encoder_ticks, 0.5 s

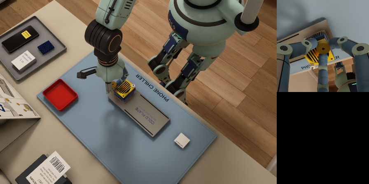R joints -21 28 99 -4 45 151, 464 180 114, 0 0 -100, -61 -79 0, 24, tips 0 -20 146, 18 10 147, -17 10 147. Torso joints 275. Base. Camera 602 598 888, -23 -40 -89, -86 51 -1
1813,2371,3174,2005,2563,3764,24,0,-20,146,18,10,147,-17,10,147,275,0,0,2048

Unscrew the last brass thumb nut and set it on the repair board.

1813,2373,3171,2004,2566,3082,4,0,-9,142,3,1,139,-1,2,139,275,0,0,2048
